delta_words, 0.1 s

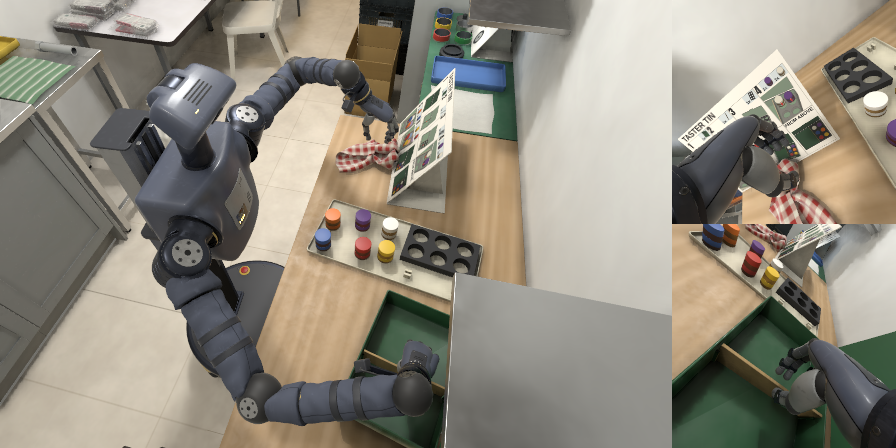R 165 924 261, 2 100 -1, 39 0 92, 19, tips 15 30 124, 24 64 125, 6 64 126, -10 41 64, -21 39 59. L 129 797 914, 0 100 0, -99 0 16, 40, tips 15 -19 124, 21 -74 125, 4 -75 125, -12 -75 122, -28 -77 109. Base. Camera 1002, 0 81 59, 100 0 0

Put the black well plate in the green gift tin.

R right 5 up 36 away 13 tipaway 0 close 1t500500500i500500501m500500500r500500501l500500500 L right 0 close 1t500500500i500500500m500501500r500500500l500500500 B500500500
